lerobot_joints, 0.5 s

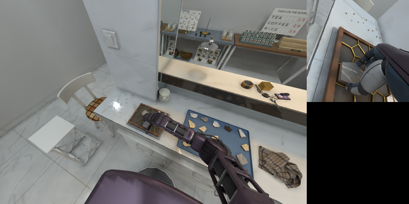R joints 46 2 -87 80 33 -48 21, 393 202 44, 1 1 -100, 44 90 2, 25, tips 13 13 104, 13 65 105, 5 37 55, -9 35 49, -18 35 44. Torso joints 824. Base. Camera 120 30 688, 56 25 -79, 41 -91 0
{"j1.pos": 45.7, "j2.pos": 1.6, "j3.pos": -87.1, "j4.pos": 79.6, "j5.pos": 33.3, "j6.pos": -47.6, "j7.pos": 20.9, "grip.pos": 31, "thumb_x.pos": 12.7, "thumb_y.pos": 13.0, "thumb_z.pos": 104.4, "index_x.pos": 12.5, "index_y.pos": 64.6, "index_z.pos": 105.5, "middle_x.pos": 5.1, "middle_y.pos": 36.7, "middle_z.pos": 54.9, "ring_x.pos": -8.5, "ring_y.pos": 34.7, "ring_z.pos": 48.9, "little_x.pos": -18.4, "little_y.pos": 34.5, "little_z.pos": 43.9, "t1.pos": 823.6, "forward.pos": 0.0, "left.pos": 0.0, "turn_left.pos": 0.0}

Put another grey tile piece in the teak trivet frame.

{"j1.pos": 45.1, "j2.pos": 1.2, "j3.pos": -87.3, "j4.pos": 78.2, "j5.pos": 33.0, "j6.pos": -46.4, "j7.pos": 20.5, "grip.pos": 33, "thumb_x.pos": 12.8, "thumb_y.pos": 10.7, "thumb_z.pos": 104.4, "index_x.pos": 12.6, "index_y.pos": 66.7, "index_z.pos": 105.4, "middle_x.pos": 5.1, "middle_y.pos": 36.7, "middle_z.pos": 54.8, "ring_x.pos": -8.6, "ring_y.pos": 34.9, "ring_z.pos": 48.8, "little_x.pos": -18.1, "little_y.pos": 34.6, "little_z.pos": 43.8, "t1.pos": 823.7, "forward.pos": 0.0, "left.pos": 0.0, "turn_left.pos": 0.0}
